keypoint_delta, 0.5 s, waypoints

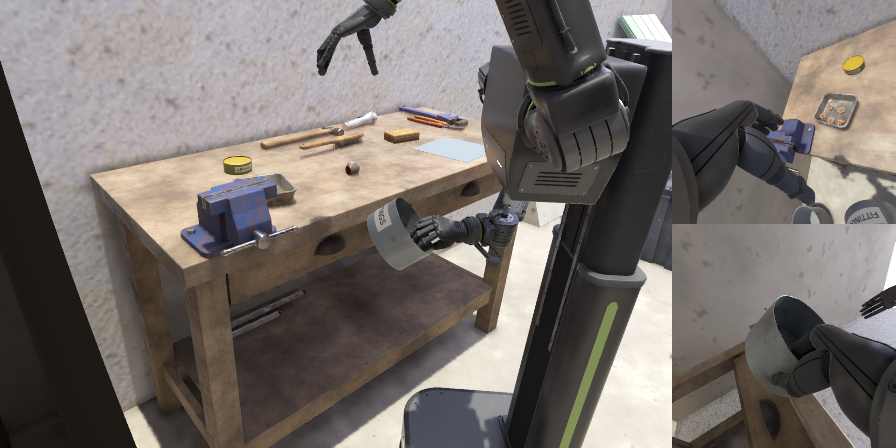R 188 517 906, -81 58 10, -56 -72 -40, 0, tips 13 33 104, 18 43 105, 4 42 103, -11 45 101, -23 51 91. L 26 135 929, 0 100 0, 100 0 -9, 81, tips 13 10 103, 18 -89 104, 3 -90 105, -11 -90 102, -24 -88 86. Camera 1342, 1 45 89, 100 -1 0

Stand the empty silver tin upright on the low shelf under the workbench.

R500623500501500500501500500t504535478i497476486m500493495r501494498l500500500 L500623500500501500500501500
